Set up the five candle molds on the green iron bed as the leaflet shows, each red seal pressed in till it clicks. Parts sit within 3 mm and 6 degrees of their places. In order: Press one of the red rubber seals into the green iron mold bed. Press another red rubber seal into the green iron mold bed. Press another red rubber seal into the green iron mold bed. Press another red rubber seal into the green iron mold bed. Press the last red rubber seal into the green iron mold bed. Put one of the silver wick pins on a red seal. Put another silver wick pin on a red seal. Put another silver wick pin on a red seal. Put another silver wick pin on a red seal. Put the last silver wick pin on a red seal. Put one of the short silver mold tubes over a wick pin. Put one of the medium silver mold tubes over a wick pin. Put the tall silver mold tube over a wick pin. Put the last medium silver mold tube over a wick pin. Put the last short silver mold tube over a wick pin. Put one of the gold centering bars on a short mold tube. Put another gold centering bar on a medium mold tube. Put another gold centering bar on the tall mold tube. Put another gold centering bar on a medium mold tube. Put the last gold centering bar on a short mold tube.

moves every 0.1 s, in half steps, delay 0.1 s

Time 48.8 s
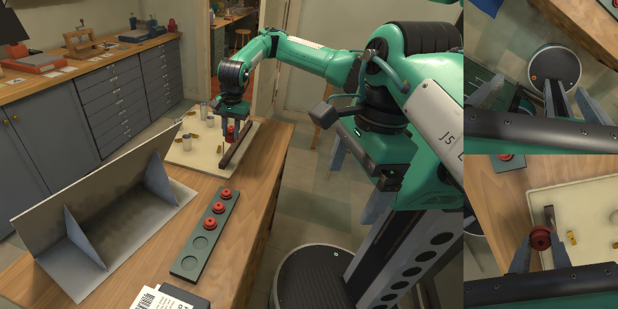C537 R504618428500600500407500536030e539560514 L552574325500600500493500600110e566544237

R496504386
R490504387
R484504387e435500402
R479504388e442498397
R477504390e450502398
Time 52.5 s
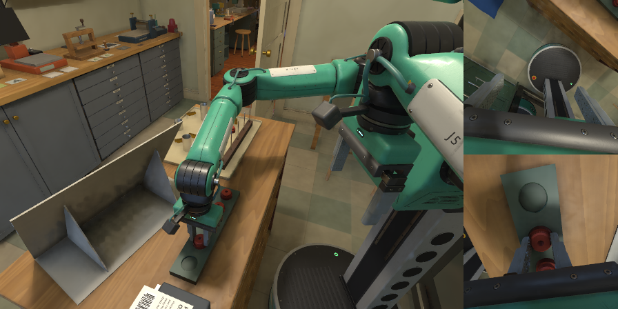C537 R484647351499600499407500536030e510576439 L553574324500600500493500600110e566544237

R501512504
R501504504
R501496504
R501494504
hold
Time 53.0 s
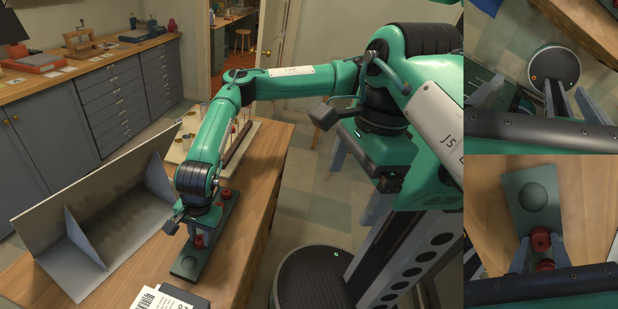C537 R484647351500600500407500536030e510576439 L552574324500600500493500600110e566544237

hold
R501494504500502500514
R501494504500502500508
hold
hold
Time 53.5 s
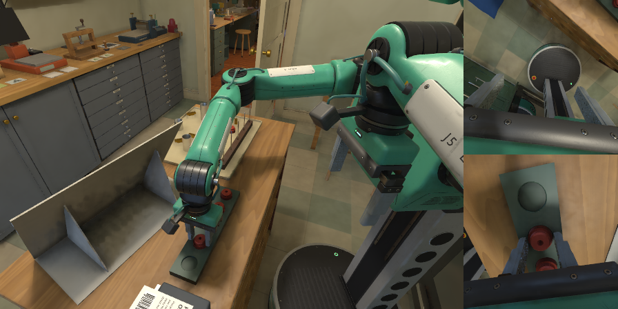C537 R484646351500600500407500537038e510575440 L552574324500600500493500600110e566543237

R502498500500494500500
R502498502500484500500
R502498502500476500500
R502498502500470500500
R502498502500470500500
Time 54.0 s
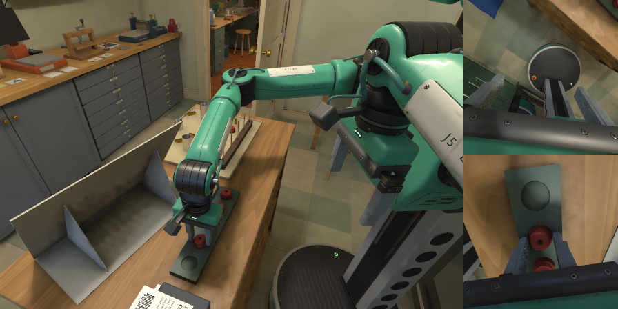C537 R484646351500600500403500524038e510575440 L552574324500600500493500600110e566543237

R502498502500474500500
R502498502500482500500
hold
hold
R502498502500500500462
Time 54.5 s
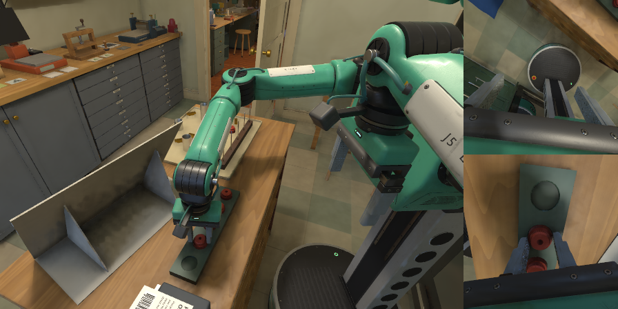C537 R484646351500600500400500508038e510575439 L552574324500600500493500600110e566543237

hold
hold
hold
hold
R502490502500502502500
R502484502500508502500
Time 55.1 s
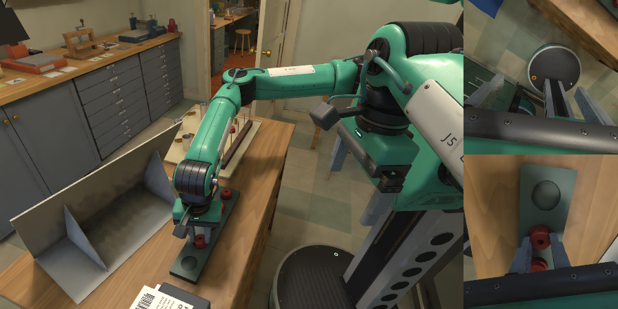C537 R484646351500600500400500508028e510575439 L552574324500600500493500600110e566543237

R502482502500516500500
R504488503500522500500
R502490500500526500500
R502492500500526500500
R502492502500524500500
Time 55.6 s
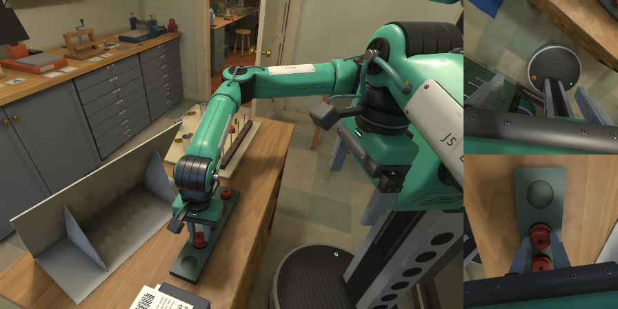C537 R484643351500600500403500525028e510574440 L552574324500600500493500600110e566543237

R502494502500520500500
hold
R504498503
hold
R502498502500502500500
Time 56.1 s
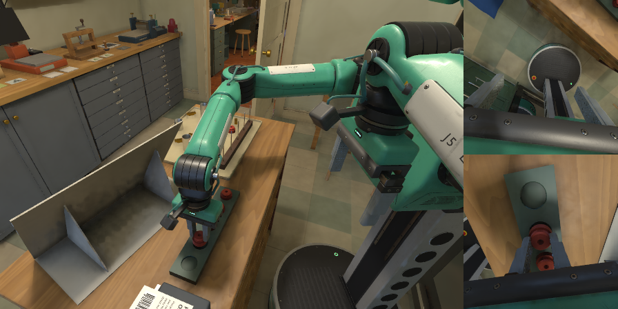C537 R484642351500600500407500536028e510573440 L552574324500600500493500600110e566543237

hold
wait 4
R504498503
hold
hold
hold
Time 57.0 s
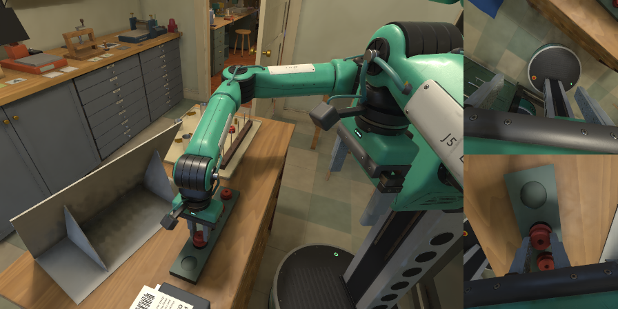C537 R485642351500600500407500537028e510573440 L552574324500600500493500600110e566543237

R502506502
R502514502
R504516503
R504512503
R502514502
R502516502
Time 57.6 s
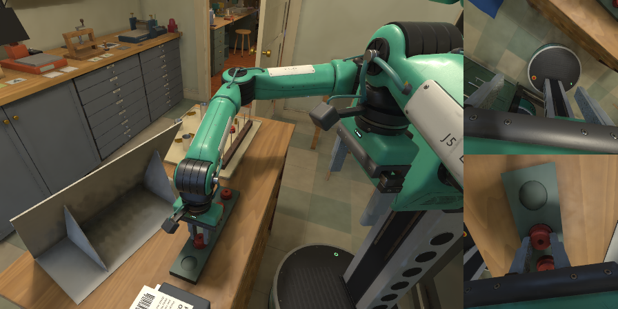C537 R485646351500600500407500537028e510576439 L552574324500600500493500600110e566543237

R502522502
R502530502
R504532503
hold
hold
